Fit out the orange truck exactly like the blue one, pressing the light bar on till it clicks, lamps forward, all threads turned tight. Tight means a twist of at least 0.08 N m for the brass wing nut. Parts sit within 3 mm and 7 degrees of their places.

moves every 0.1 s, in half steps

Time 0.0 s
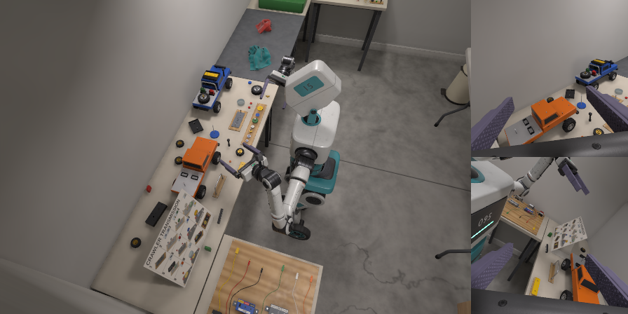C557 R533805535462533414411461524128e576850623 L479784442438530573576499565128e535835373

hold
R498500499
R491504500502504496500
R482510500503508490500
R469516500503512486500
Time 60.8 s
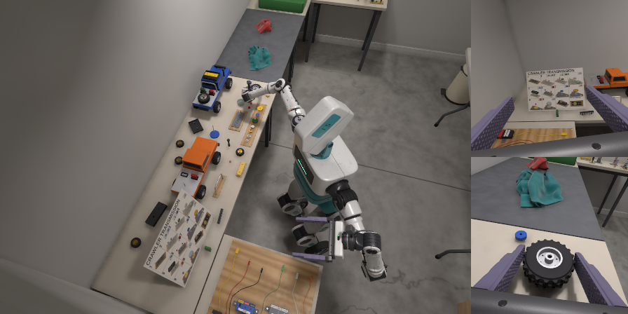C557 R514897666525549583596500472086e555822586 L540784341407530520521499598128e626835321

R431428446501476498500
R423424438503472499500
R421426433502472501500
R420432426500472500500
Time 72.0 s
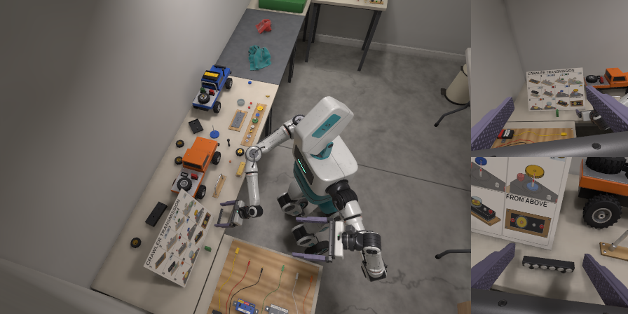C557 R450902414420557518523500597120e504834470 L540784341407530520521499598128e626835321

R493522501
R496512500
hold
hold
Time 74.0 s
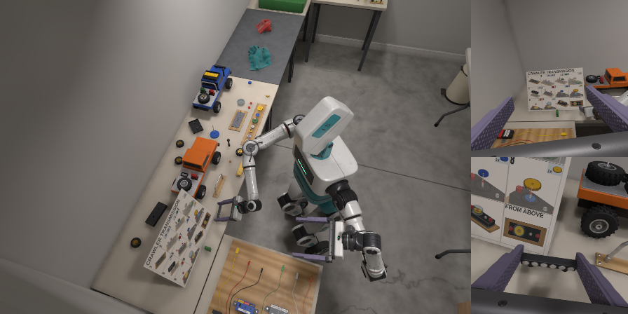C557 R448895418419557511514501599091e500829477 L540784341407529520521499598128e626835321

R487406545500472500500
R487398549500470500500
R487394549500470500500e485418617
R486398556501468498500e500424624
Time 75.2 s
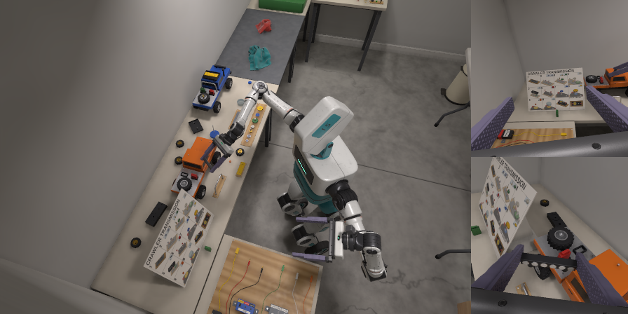C557 R437848468434557451442501581091e517806564 L540784341407529520521499598128e626835321

R481500598502472501500
R483506594502472501500
R484512592502472501500
R485516591501472498500
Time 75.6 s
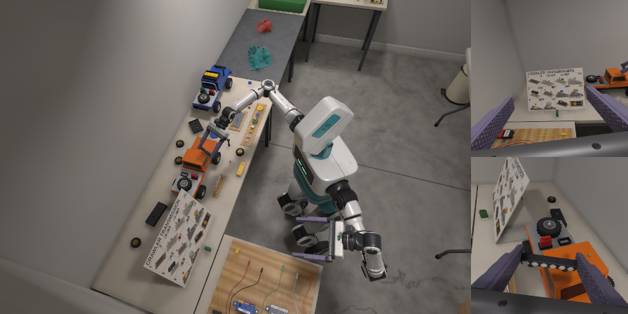C557 R433850489445557439426501567091e529814575 L540784341407529520521499598128e626835321

R486524593501470498500
R485532599502468501500
R485542599501468503500
R485552595500468500500e468500480
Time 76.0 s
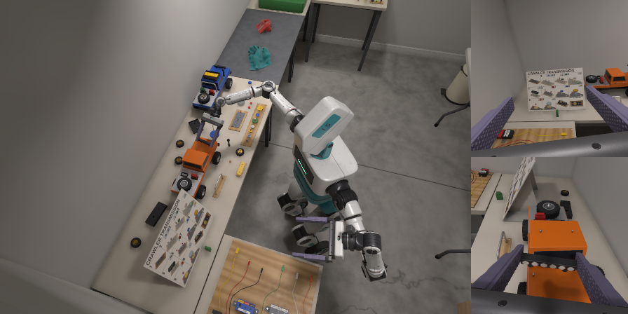C557 R430858511461557428412501548091e531818576 L540784341407529520521499598128e626835321

R487554582500472500500e456496472
R486548569501478503500
R492540549501484503500
R495530524
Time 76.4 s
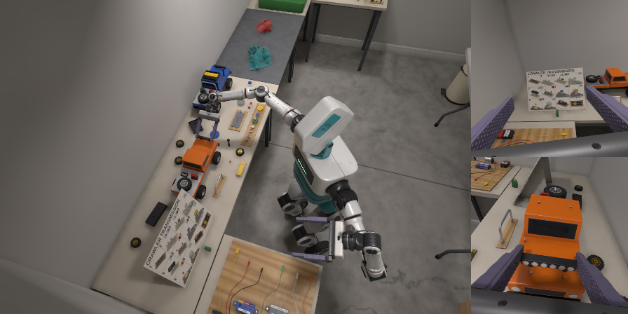C557 R428868524473557422406501533091e521819570 L540784341407530520521499598128e626835321

R498520508502498501500
hold
hold
hold
R499502502
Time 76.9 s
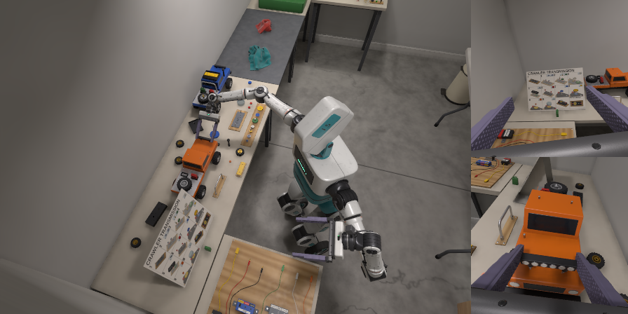C557 R428869525473557422406500533091e520819569 L540784341407530520521499598128e626835321

R501504503
R502506501
R500508500
R500510500
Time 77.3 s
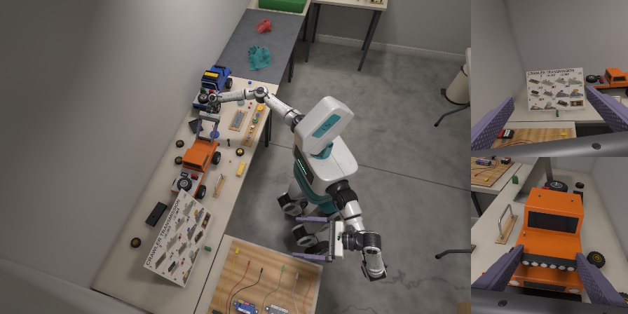C557 R428871525473557422406500533091e520820569 L540784341407530520521499598128e626835321

R500510500
R499508502
R500508500
R500506500
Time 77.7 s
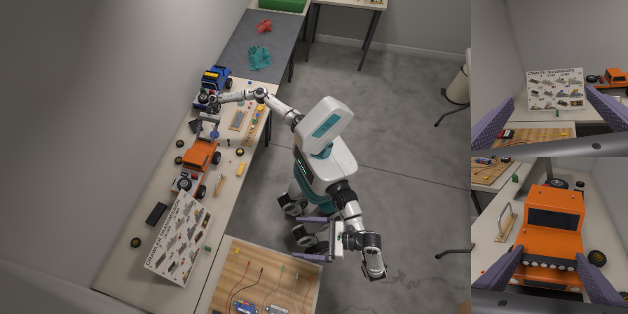C557 R428873525473557422406500533091e520820569 L540784341407530520521499598128e626835321

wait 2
R499504502
R499508502
R500512500
R500518500
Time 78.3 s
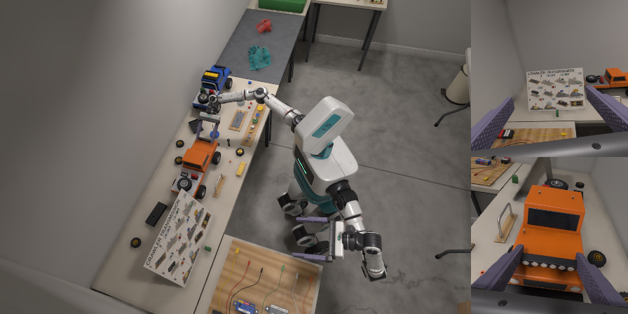C557 R428873525473556422406500533091e520821569 L540784341407529520521499598128e626835321

R499522502
R499528502
R499530502
R499536502
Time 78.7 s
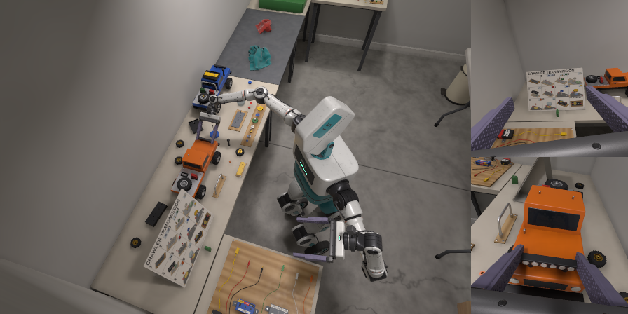C557 R428873525472556422406500533091e519821568 L541784341407529520521499598128e626835321

R499540502
R499546502
R497506501503500499500
hold
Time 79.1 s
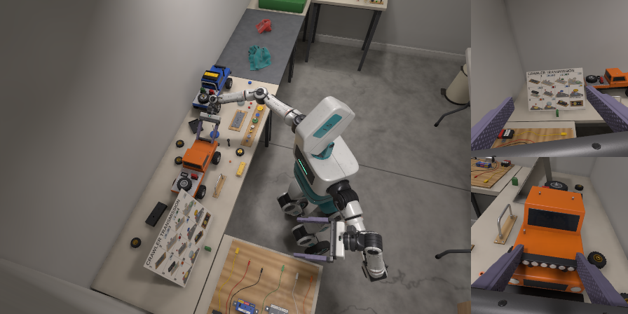C557 R428873525472555421406500533091e519822568 L541784341407529520521499598128e626836321

R497506501503500499500
hold
hold
hold
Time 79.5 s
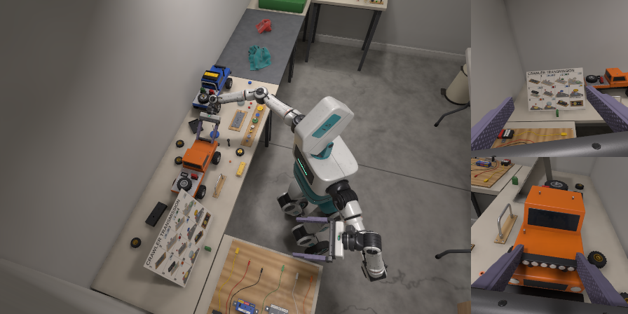C557 R428873525472555421406500533091e520821569 L540784341407529520521499598128e626835321

R499502502505500498500
R499500502
R499498502
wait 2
R497498501503500499515
hold
